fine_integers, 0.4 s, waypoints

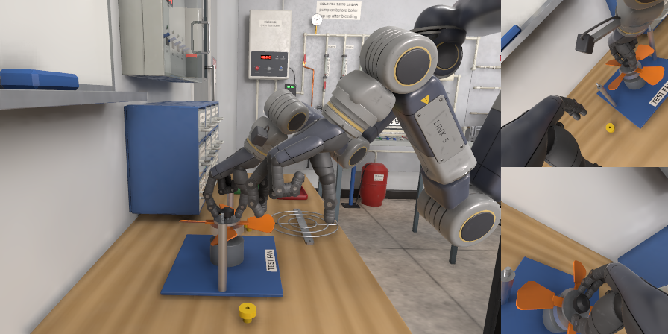R 573 6 119, 0 1 -100, 97 -25 0, 32, tips 15 23 124, 24 70 125, 6 70 125, -10 40 61, -22 39 56. L 461 219 197, 0 0 -100, -97 26 0, 84, tips 15 3 125, 24 -96 126, 6 -96 125, -10 -40 66, -21 -39 59. Base. Camera 521 693 359, 1 -98 -21, -100 -1 2
57327,628,11931,-24808,-19118,-70,3228,1515,2310,12382,2424,7046,12506,597,7030,12537,-977,3993,6149,-2156,3922,5594,46116,21860,19658,-19151,24903,-84,8381,1512,263,12460,2359,-9624,12559,602,-9611,12530,-975,-3991,6568,-2133,-3905,5930,0,0,0

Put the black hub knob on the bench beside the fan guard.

57494,557,11971,-30684,-6711,-13,2548,1516,2609,12480,2324,6657,12607,599,6531,12537,-974,4038,6633,-2160,3911,5908,46123,21926,19637,-19155,24909,-94,8405,1533,269,12445,2365,-9628,12566,595,-9604,12524,-977,-3994,6573,-2109,-3906,5940,-3,5,3
